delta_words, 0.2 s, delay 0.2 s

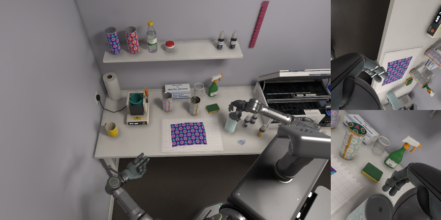R 447 1257 938, 0 100 0, -28 0 96, 79, tips 18 7 148, 28 104 150, 8 104 149, -12 48 78, -25 47 71. L -166 1209 595, 69 -24 68, -10 -97 -24, 101, tips 18 4 148, 28 -115 149, 7 -115 149, -12 -48 79, -25 -47 71. Camera 1446, -3 79 62, 100 3 0

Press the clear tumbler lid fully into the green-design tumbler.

R down 7 tipaway 0 close 1t500501500i500500500m500499500l500500500 L down 1t500500500i500500500m500500500r500500500l500500499
